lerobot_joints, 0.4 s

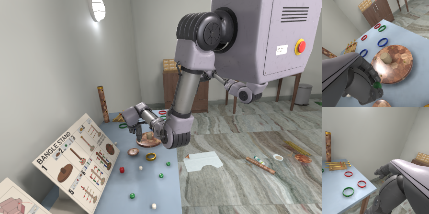R joints 21 2 93 25 -61 4, 639 -201 1012, 24 42 -88, 97 0 26, 96, tips 15 -12 123, 26 105 124, 5 106 125, -16 106 122, -40 102 103. L joints 5 10 90 27 -62 -29, 499 288 837, 0 0 -100, -90 43 0, 14, tips 15 -30 124, 21 -58 125, 5 -60 125, -12 -42 56, -28 -39 51. Torso joints 564. Base. Camera -384 574 1380, 83 -42 -36, -47 -88 -7
{"right_j1.pos": 20.7, "right_j2.pos": 2.5, "right_j3.pos": 93.1, "right_j4.pos": 24.9, "right_j5.pos": -61.0, "right_j6.pos": 4.1, "right_grip.pos": 100, "right_thumb_x.pos": 15.0, "right_thumb_y.pos": -12.1, "right_thumb_z.pos": 123.1, "right_index_x.pos": 25.9, "right_index_y.pos": 105.5, "right_index_z.pos": 124.4, "right_middle_x.pos": 5.0, "right_middle_y.pos": 106.4, "right_middle_z.pos": 125.3, "right_ring_x.pos": -16.1, "right_ring_y.pos": 106.2, "right_ring_z.pos": 121.7, "right_little_x.pos": -39.7, "right_little_y.pos": 102.0, "right_little_z.pos": 103.2, "left_j1.pos": 5.1, "left_j2.pos": 10.0, "left_j3.pos": 90.3, "left_j4.pos": 27.2, "left_j5.pos": -62.4, "left_j6.pos": -28.8, "left_grip.pos": 14, "left_thumb_x.pos": 15.1, "left_thumb_y.pos": -30.1, "left_thumb_z.pos": 124.1, "left_index_x.pos": 21.4, "left_index_y.pos": -58.0, "left_index_z.pos": 125.3, "left_middle_x.pos": 5.0, "left_middle_y.pos": -59.6, "left_middle_z.pos": 125.0, "left_ring_x.pos": -11.7, "left_ring_y.pos": -41.9, "left_ring_z.pos": 56.4, "left_little_x.pos": -27.5, "left_little_y.pos": -39.2, "left_little_z.pos": 51.5, "t1.pos": 563.7, "forward.pos": 0.0, "left.pos": 0.0, "turn_left.pos": 0.0}

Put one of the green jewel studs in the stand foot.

{"right_j1.pos": 20.7, "right_j2.pos": 2.5, "right_j3.pos": 93.1, "right_j4.pos": 25.1, "right_j5.pos": -61.0, "right_j6.pos": 4.1, "right_grip.pos": 100, "right_thumb_x.pos": 15.0, "right_thumb_y.pos": -12.0, "right_thumb_z.pos": 123.1, "right_index_x.pos": 25.9, "right_index_y.pos": 105.4, "right_index_z.pos": 124.4, "right_middle_x.pos": 5.0, "right_middle_y.pos": 106.3, "right_middle_z.pos": 125.3, "right_ring_x.pos": -16.1, "right_ring_y.pos": 106.2, "right_ring_z.pos": 121.8, "right_little_x.pos": -39.7, "right_little_y.pos": 102.0, "right_little_z.pos": 103.2, "left_j1.pos": 21.5, "left_j2.pos": 2.8, "left_j3.pos": 69.3, "left_j4.pos": 23.7, "left_j5.pos": -59.8, "left_j6.pos": -36.8, "left_grip.pos": 0, "left_thumb_x.pos": 17.2, "left_thumb_y.pos": -51.1, "left_thumb_z.pos": 117.1, "left_index_x.pos": 20.4, "left_index_y.pos": -46.9, "left_index_z.pos": 121.1, "left_middle_x.pos": 5.0, "left_middle_y.pos": -50.2, "left_middle_z.pos": 120.8, "left_ring_x.pos": -11.6, "left_ring_y.pos": -42.5, "left_ring_z.pos": 55.6, "left_little_x.pos": -27.5, "left_little_y.pos": -39.9, "left_little_z.pos": 50.8, "t1.pos": 563.7, "forward.pos": 0.0, "left.pos": 0.0, "turn_left.pos": 0.0}
